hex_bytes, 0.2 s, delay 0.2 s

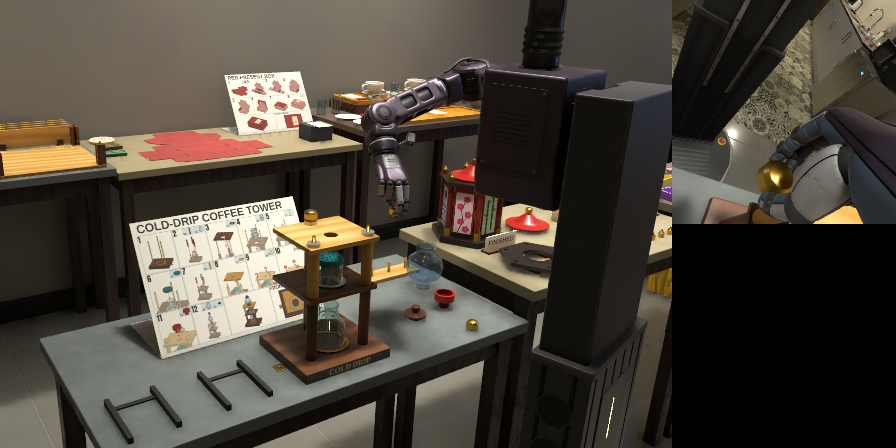R 142 452 1407, 1 100 0, 29 0 -96, 22, tips 13 20 104, 20 56 106, 5 55 105, -9 36 47, -18 35 43. Base. Camera 777, 1 33 94, 100 -3 0

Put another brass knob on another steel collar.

6FB85D7ED8087FD81DE82800800800800800800800800800800800800800800800800800800
